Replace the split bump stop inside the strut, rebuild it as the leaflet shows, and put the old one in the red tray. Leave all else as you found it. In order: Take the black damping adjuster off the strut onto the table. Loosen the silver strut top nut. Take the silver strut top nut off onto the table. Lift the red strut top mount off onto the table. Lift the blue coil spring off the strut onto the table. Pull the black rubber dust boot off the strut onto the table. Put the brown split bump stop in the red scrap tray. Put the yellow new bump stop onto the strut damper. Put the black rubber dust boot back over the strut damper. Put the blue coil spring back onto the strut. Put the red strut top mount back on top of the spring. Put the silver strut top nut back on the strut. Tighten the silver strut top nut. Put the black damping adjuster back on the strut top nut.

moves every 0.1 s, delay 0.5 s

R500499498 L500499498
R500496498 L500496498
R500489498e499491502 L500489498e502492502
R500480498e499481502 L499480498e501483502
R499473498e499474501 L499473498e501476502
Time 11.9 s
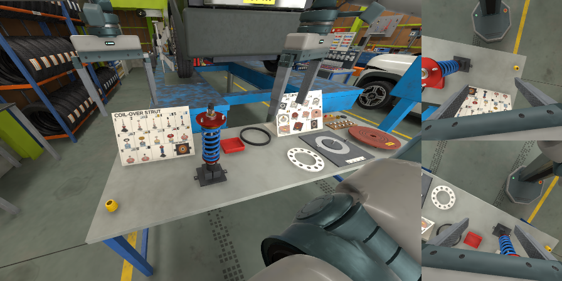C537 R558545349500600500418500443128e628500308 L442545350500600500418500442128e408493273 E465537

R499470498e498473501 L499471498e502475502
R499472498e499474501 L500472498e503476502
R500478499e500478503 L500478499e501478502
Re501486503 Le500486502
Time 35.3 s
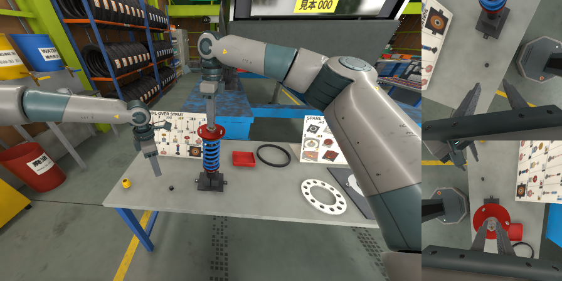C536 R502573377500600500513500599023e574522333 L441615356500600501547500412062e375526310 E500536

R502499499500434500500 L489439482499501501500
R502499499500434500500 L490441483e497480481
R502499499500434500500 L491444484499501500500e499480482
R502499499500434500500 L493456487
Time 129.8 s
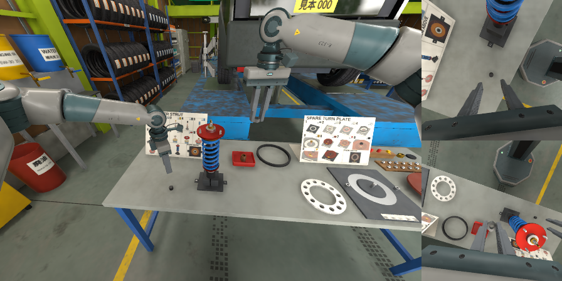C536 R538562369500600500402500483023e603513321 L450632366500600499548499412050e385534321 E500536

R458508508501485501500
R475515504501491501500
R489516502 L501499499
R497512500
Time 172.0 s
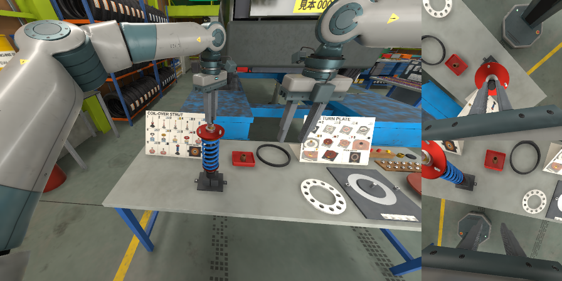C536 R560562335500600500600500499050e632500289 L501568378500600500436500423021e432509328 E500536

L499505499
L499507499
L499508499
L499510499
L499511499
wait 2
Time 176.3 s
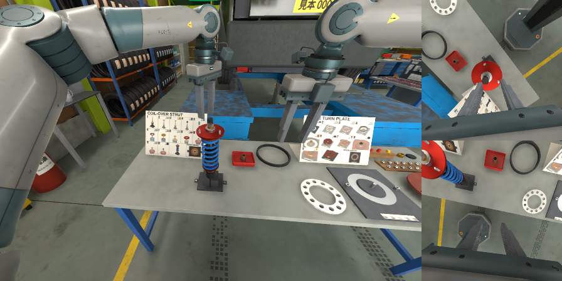C536 R560562335500600500600500499050e632500290 L494560373500600501448501414050e424503324 E500536

L466502474500480500500
L465502474499480500500
L466502475499480500500
R499499499 L471501478499482500500
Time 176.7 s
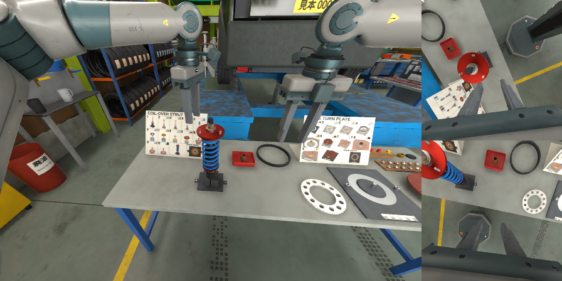C536 R560562335500600500600500499050e632500289 L482561364500600501472501404050e410500318 E500536

L478501483499487500500
L487500489499492500500
hold
L499500498500499500500
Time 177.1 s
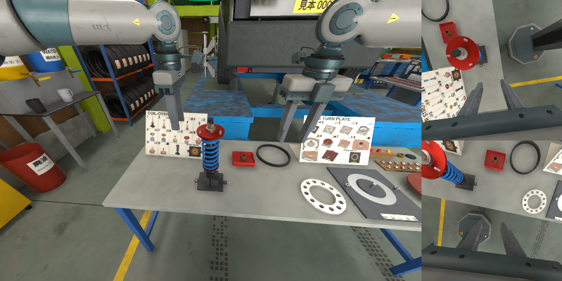C536 R560562335500600500600500499050e632500290 L471562356500600501494501400050e400499313 E500536

L500500499
hold
hold
hold
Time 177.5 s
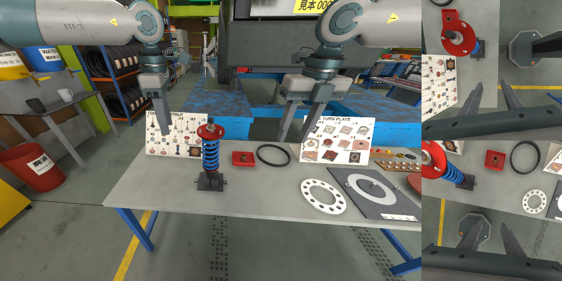C536 R560562335500600500600500499050e632500290 L464562351500600500509500400050e392498307 E500536

hold
hold
hold
hold
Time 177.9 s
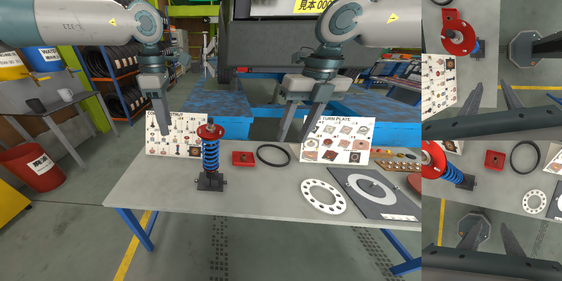C536 R560562335500600500600500499050e632500290 L464562351500600500509500400050e391498307 E500536

hold
hold
hold
hold
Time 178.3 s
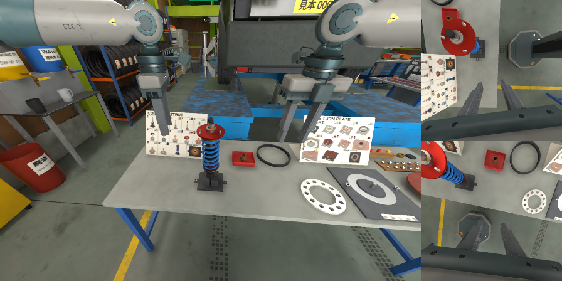C536 R560562335500600500600500499050e632500290 L464562351500600500509500400050e391498307 E500536

hold
hold
hold
hold
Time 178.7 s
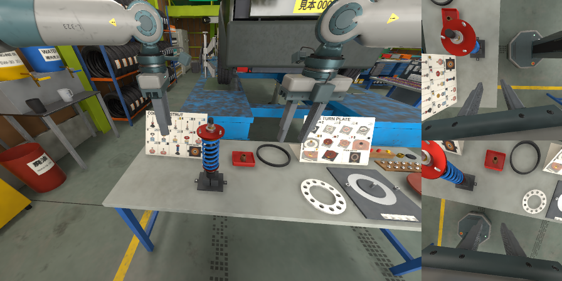C536 R560562335500600500600500499050e632500290 L464562351500600500509500400050e391498307 E500536

done
